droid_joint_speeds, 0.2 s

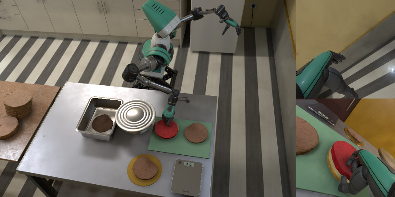R joints 59 128 -77 136 -132 84 -54, 207 -593 20, -4 -20 -98, -19 -96 21, 18, tips 17 24 107, 17 69 107, 7 44 74, -10 40 66, -21 39 60. L joints 101 42 -60 96 65 -97 46, 572 168 247, 0 0 -100, -100 0 0, 96, tips 15 12 123, 21 -106 124, 4 -106 125, -13 -107 122, -28 -104 102. Torso joints 222. Base. Camera 437 -1683 1566, -21 63 -75, 97 21 -9

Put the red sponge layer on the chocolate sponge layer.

[-0.01, 0.03, -0.02, -0.01, -0.03, -0.05, -0.01, 0.86, 0.000, 0.000, 0.000, 0.002, -0.013, -0.002, 0.000, 0.000, 0.000, 0.000, 0.000, 0.000, 0.000, 0.000, 0.000, 0.00, 0.00, 0.00, 0.00, 0.00, 0.00, 0.00, 0.00, 0.000, 0.000, 0.000, 0.000, 0.000, 0.000, 0.000, 0.000, 0.000, 0.000, 0.000, 0.000, 0.000, 0.000, 0.000, 0.000, 0.000, 0.000, 0.00]
